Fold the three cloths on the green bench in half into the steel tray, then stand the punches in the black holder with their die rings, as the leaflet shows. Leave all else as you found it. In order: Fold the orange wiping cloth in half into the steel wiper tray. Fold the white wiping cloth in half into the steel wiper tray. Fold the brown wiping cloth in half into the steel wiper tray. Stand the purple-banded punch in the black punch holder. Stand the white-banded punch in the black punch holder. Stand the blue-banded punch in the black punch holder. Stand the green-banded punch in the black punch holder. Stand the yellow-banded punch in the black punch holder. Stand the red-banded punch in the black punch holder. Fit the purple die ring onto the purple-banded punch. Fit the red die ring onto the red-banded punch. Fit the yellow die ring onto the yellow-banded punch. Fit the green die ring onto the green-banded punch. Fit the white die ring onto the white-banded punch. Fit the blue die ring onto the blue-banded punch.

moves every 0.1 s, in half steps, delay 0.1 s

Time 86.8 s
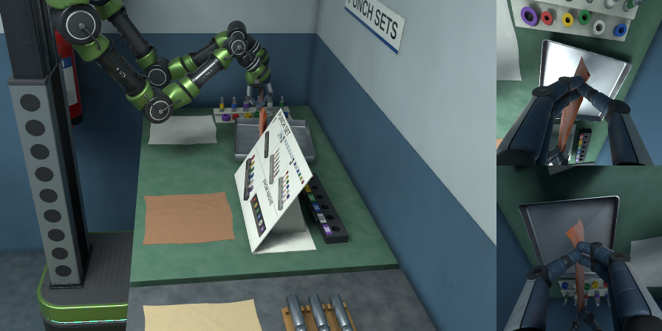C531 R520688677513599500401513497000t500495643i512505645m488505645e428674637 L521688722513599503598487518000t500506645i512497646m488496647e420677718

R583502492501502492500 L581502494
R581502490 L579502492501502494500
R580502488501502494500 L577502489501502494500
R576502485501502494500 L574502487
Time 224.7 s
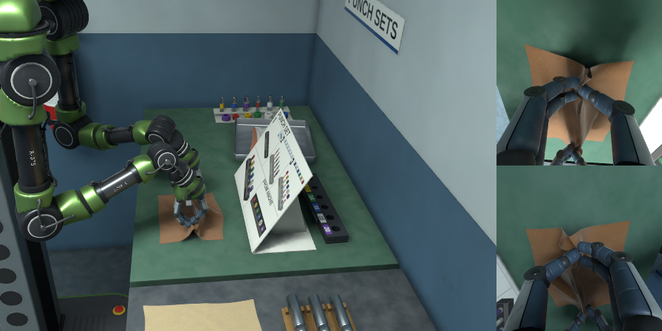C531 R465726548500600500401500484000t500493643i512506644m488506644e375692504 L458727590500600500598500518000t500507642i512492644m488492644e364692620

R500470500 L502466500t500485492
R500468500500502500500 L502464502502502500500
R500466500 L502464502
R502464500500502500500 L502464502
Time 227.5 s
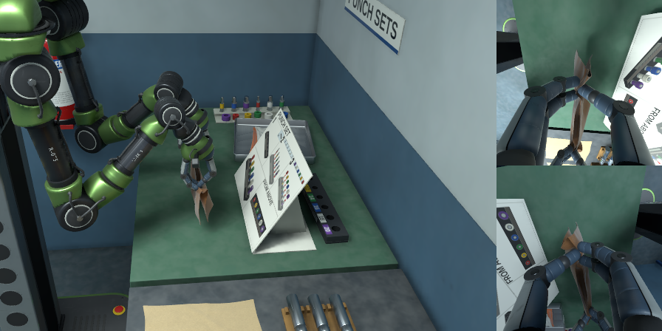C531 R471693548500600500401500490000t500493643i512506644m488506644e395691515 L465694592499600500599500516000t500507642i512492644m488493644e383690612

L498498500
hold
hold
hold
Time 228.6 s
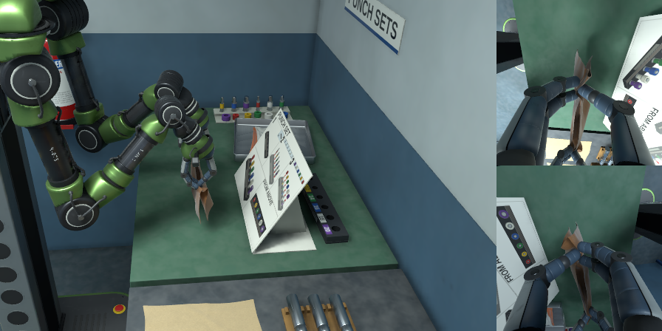C531 R471693550500600501400500490000t500493643i512506644m488506644e395691517 L465693593499600501599500516000t500507642i512492644m488493644e384690614

B504537498
B506546497
B507552496
B507558495
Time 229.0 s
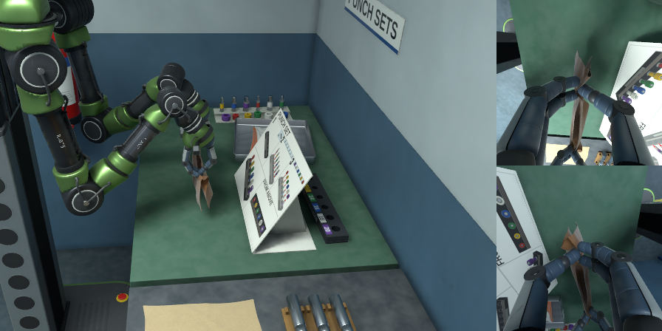C531 R471693567500600500400500491000t500493643i512506644m488506644e394691532 L465693611499600500599500515000t500507642i512492644m488493644e383690629

B507562495
B508565495
B508567495
B508568495
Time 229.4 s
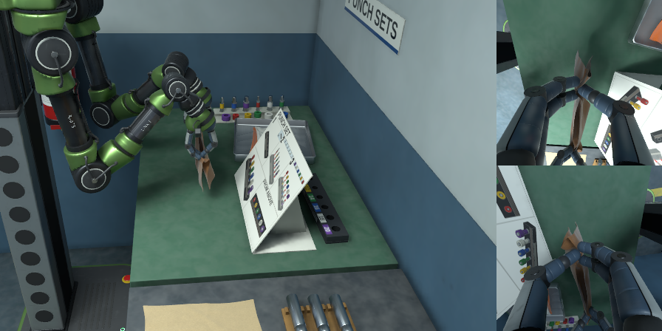C531 R470693593500600500400500492000t500493643i512506644m488506644e393691558 L465693636499600500599500514000t500507642i512492644m488493644e384690655

B508567495
B508564495
B507560495
B507555496
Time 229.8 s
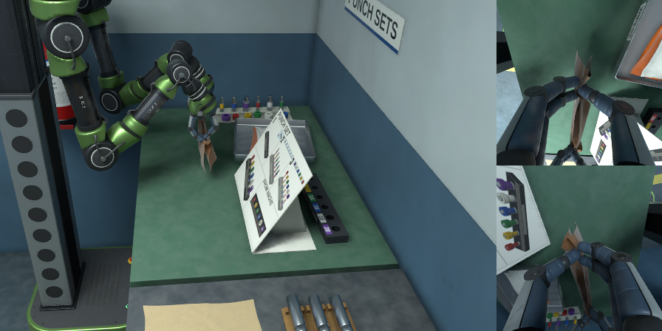C531 R470693621500600500400500494000t500493643i512506644m488506644e392691587 L465693664499600500599501512000t500507642i512492644m488493644e385690684

B506549496
B505542497
B504534497
B503524498
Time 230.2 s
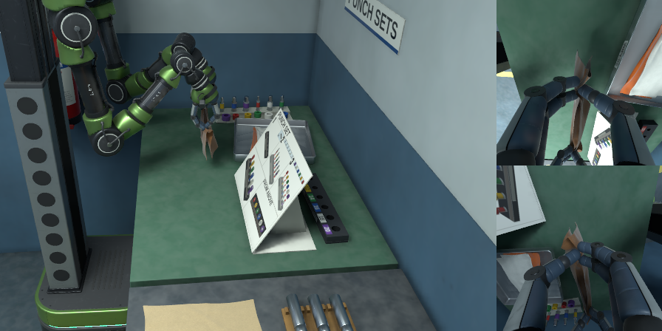C531 R470693640500600500400500495000t500493643i512506644m488506644e392691608 L466693684499600500599501511000t500507642i512492644m488493644e385690706

B501515499
hold
hold
hold
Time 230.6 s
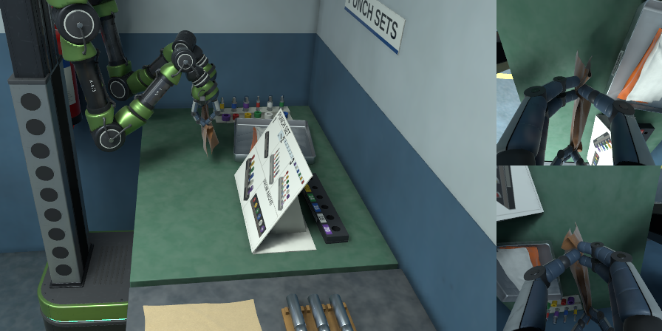C531 R470693645500600500400500495000t500493643i512506644m488506644e391691616 L466693689499600500599501511000t500507642i512492644m488493644e386690713

hold
hold
hold
hold
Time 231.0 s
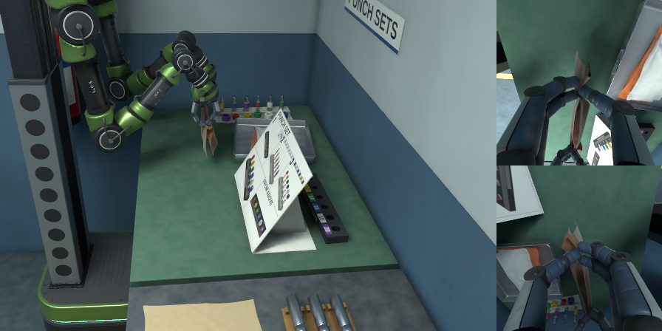C531 R470693644500600500400500495000t500493643i512506644m488506644e391691615 L466693688499600500599501511000t500507642i512492644m488493644e386690713

hold
hold
hold
hold
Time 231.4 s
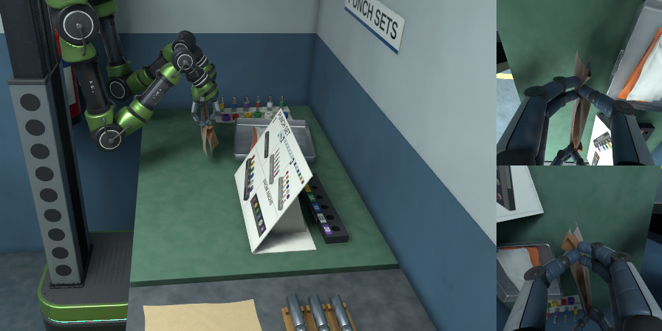C531 R470693645500600500400500495000t500493643i512506644m488506644e391691616 L466693688499600500599501511000t500507642i512492644m488493644e386690713

hold
hold
R505496511 L505496511
R510494523500500498500 L514494523500498498500
R517494534 L523492534
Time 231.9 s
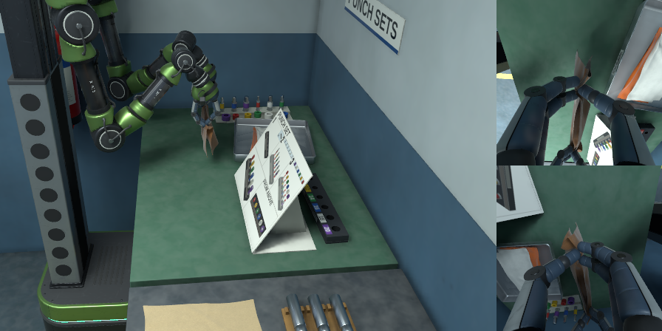C531 R470693645500600500400500495000t500493643i512506644m488506644e392691616 L466693689499600500599501511000t500507642i512492644m488493644e386690713

R523492538500500496500 L528492541500498496500
R526492541 L532490543500496496500
R530490545500500496500 L536490547
R532492545500500496500 L538488548500496496500
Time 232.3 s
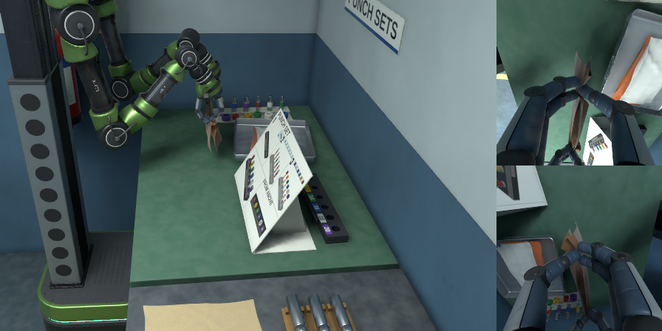C531 R474692651501600500400501495000t500493643i512506644m488506644e396690619 L470692694501600500599499512000t500507642i512492644m488493644e388690714

R536492547500500496500 L542488548501496494500
R540492546501502494500 L546490550503496494500
R542490548 L550490551503496494500
R544490546501500494500 L552490549501496494500
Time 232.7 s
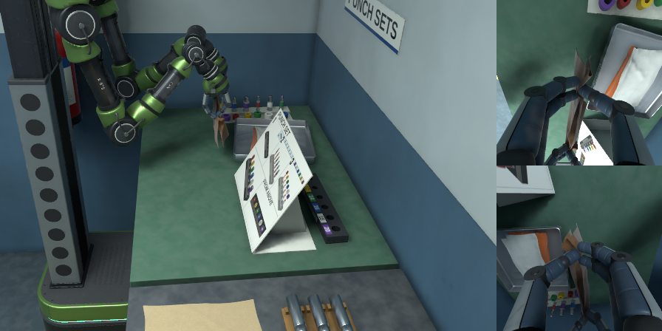C531 R480691658503600500400503496000t500493643i512506644m488506644e402689623 L477691702503600501599497515000t500507642i512492644m488493644e392689714

R546492544501500494500 L552492547501496494500
R548494543501500494500 L554492543501496494500
R550494541501500494500 L554494541503496494500
R551496535501500494500 L557494535501496494500
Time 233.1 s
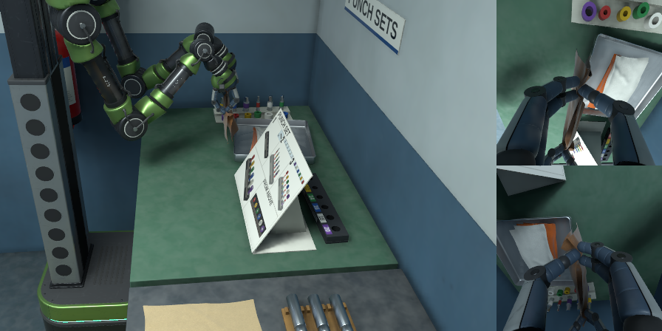C531 R487689666506600500400506496000t500493643i512506644m488506644e408686628 L486690710506600501598494517000t500507642i512493644m488493644e398688716

R551496531501500494500 L557496533501496494500
R554496529501502494500 L560496530501496494500
R554498527501502494500 L562498526503498494500
R558498523501502494500 L564498522503500492500
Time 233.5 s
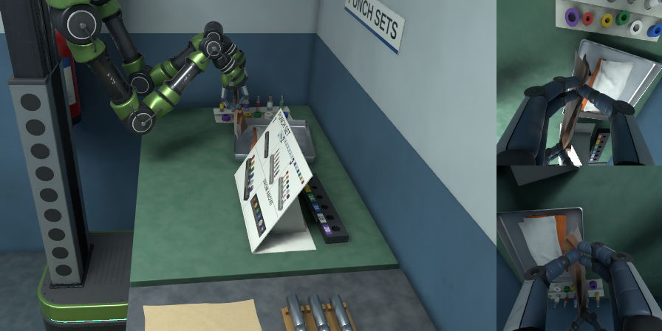C531 R496689671508600500400508496000t500493643i512506644m488506644e413683632 L496689716508600502598492519000t500507642i512493644m488493644e404685717

R562500520501502494500 L566500520
R567500516501502494500 L569500518501502492500
R569500514501500492500 L573500515
R571502511501500492500 L575502513501502494500
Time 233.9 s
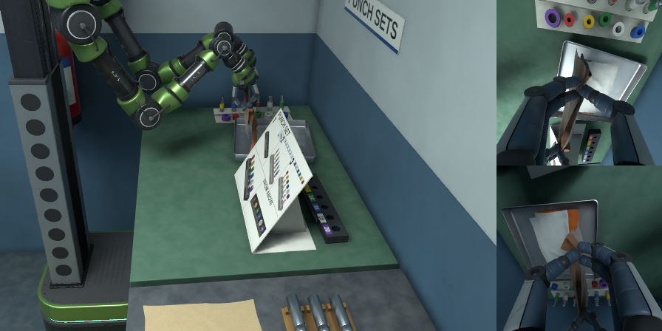C531 R507689675511599500401511497000t500493643i512506644m488506644e419679635 L507689719511599502598488518000t500507642i512493644m488493644e411682718

R574502509 L576500509501500494500
R578502505501502494500 L576502507501500492500
R578504501501502494500 L578502503
R578504499501502494500 L578504501503502494500
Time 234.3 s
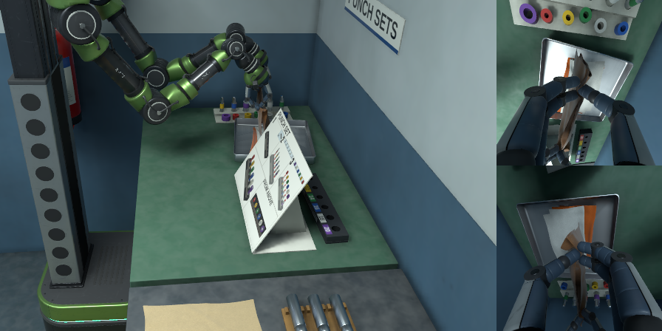C531 R519690677514599500401514497000t500493643i512506644m488506644e426675637 L520690721514599503597486518000t500507642i512493644m488493644e419678718

R579504497501502494500 L577504497503502494500
R579504493501502494500 L575504495503502494500
R577506491501500494500 L575504491501502494500
R574506487501500494500 L573504489501502494500
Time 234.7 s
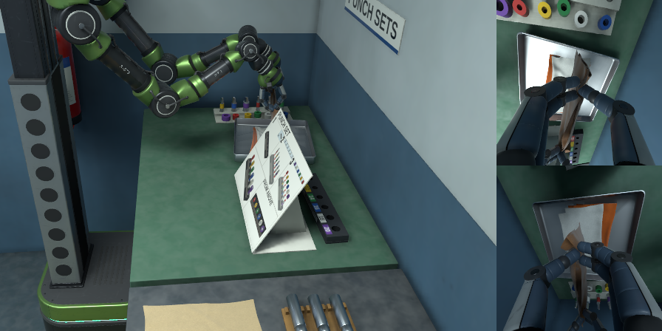C531 R532691677517599500401517499000t500493643i512506644m488506644e434669639 L533691721517599503597483517000t500507642i512493644m488493644e427673718

R572506484501500494500 L569506488501500494500
R570506484501502494500 L566506486501500494500
R568506484501502494500 L564506486501500494500
R562506482 L560506483501502494500
